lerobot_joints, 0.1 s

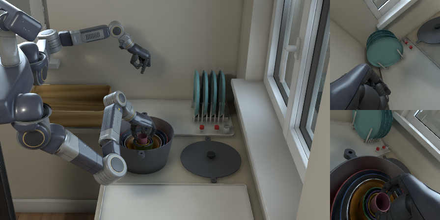R joints -1 52 -64 89 15 -91 63, 495 81 119, 1 5 -100, 100 8 1, 36, tips 15 20 124, 24 72 125, 6 71 125, -10 43 56, -22 42 51. L joints 70 91 -82 71 95 -61 -10, 573 440 242, 0 0 -100, -98 18 0, 0, tips 21 -44 80, 17 -47 124, 6 -44 75, -10 -40 66, -22 -39 60. Torso joints 585. Base. Camera 167 -1486 1206, 22 83 -51, 97 -26 1
{"right_j1.pos": -0.8, "right_j2.pos": 51.8, "right_j3.pos": -63.8, "right_j4.pos": 88.7, "right_j5.pos": 14.7, "right_j6.pos": -91.0, "right_j7.pos": 62.9, "right_grip.pos": 38, "right_thumb_x.pos": 15.1, "right_thumb_y.pos": 20.0, "right_thumb_z.pos": 124.2, "right_index_x.pos": 24.4, "right_index_y.pos": 72.1, "right_index_z.pos": 125.2, "right_middle_x.pos": 6.2, "right_middle_y.pos": 70.8, "right_middle_z.pos": 124.9, "right_ring_x.pos": -10.1, "right_ring_y.pos": 43.3, "right_ring_z.pos": 55.7, "right_little_x.pos": -22.0, "right_little_y.pos": 41.9, "right_little_z.pos": 50.7, "left_j1.pos": 70.0, "left_j2.pos": 91.1, "left_j3.pos": -81.9, "left_j4.pos": 71.0, "left_j5.pos": 94.7, "left_j6.pos": -61.3, "left_j7.pos": -10.3, "left_grip.pos": 0, "left_thumb_x.pos": 21.3, "left_thumb_y.pos": -43.8, "left_thumb_z.pos": 80.3, "left_index_x.pos": 17.5, "left_index_y.pos": -46.8, "left_index_z.pos": 124.2, "left_middle_x.pos": 5.9, "left_middle_y.pos": -43.8, "left_middle_z.pos": 74.6, "left_ring_x.pos": -10.2, "left_ring_y.pos": -40.0, "left_ring_z.pos": 66.1, "left_little_x.pos": -22.4, "left_little_y.pos": -38.8, "left_little_z.pos": 59.8, "t1.pos": 585.3, "forward.pos": 0.0, "left.pos": 0.0, "turn_left.pos": 0.0}

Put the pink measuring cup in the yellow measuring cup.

{"right_j1.pos": -0.5, "right_j2.pos": 50.7, "right_j3.pos": -64.4, "right_j4.pos": 88.3, "right_j5.pos": 13.8, "right_j6.pos": -89.9, "right_j7.pos": 63.1, "right_grip.pos": 22, "right_thumb_x.pos": 15.9, "right_thumb_y.pos": 29.1, "right_thumb_z.pos": 122.6, "right_index_x.pos": 23.6, "right_index_y.pos": 66.8, "right_index_z.pos": 124.3, "right_middle_x.pos": 6.1, "right_middle_y.pos": 67.4, "right_middle_z.pos": 124.1, "right_ring_x.pos": -10.3, "right_ring_y.pos": 43.5, "right_ring_z.pos": 55.6, "right_little_x.pos": -21.7, "right_little_y.pos": 41.9, "right_little_z.pos": 50.6, "left_j1.pos": 70.0, "left_j2.pos": 91.1, "left_j3.pos": -81.9, "left_j4.pos": 71.0, "left_j5.pos": 94.7, "left_j6.pos": -61.3, "left_j7.pos": -10.3, "left_grip.pos": 0, "left_thumb_x.pos": 21.3, "left_thumb_y.pos": -43.9, "left_thumb_z.pos": 80.2, "left_index_x.pos": 17.3, "left_index_y.pos": -47.4, "left_index_z.pos": 125.2, "left_middle_x.pos": 5.9, "left_middle_y.pos": -43.9, "left_middle_z.pos": 74.2, "left_ring_x.pos": -10.2, "left_ring_y.pos": -39.9, "left_ring_z.pos": 66.4, "left_little_x.pos": -22.1, "left_little_y.pos": -38.7, "left_little_z.pos": 59.3, "t1.pos": 585.3, "forward.pos": -0.1, "left.pos": 0.0, "turn_left.pos": 0.0}
